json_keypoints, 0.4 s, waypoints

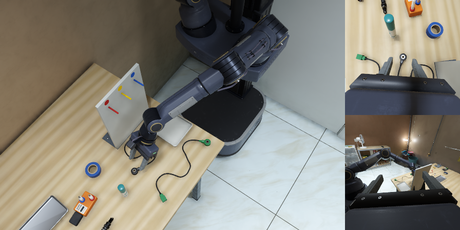R 288 -243 1285, 53 83 -19, 85 -51 16, 110. L 747 65 877, 51 -7 -86, -16 -99 -2, 53. Camera 1002 528 2121, -35 -34 -87, -62 78 -5
{"right": {"points": [224.2, -341.9, 1307.9, 232.5, -209.8, 1275.0, 342.7, -275.6, 1295.4]}, "left": {"points": [686.5, 72.9, 979.9, 741.4, 28.6, 876.2, 753.5, 100.6, 877.5]}}

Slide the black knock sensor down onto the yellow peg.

{"right": {"points": [224.2, -341.9, 1307.9, 232.5, -209.7, 1274.9, 342.8, -275.4, 1295.4]}, "left": {"points": [694.6, 71.6, 968.8, 748.9, 27.3, 864.8, 759.0, 99.5, 864.9]}}
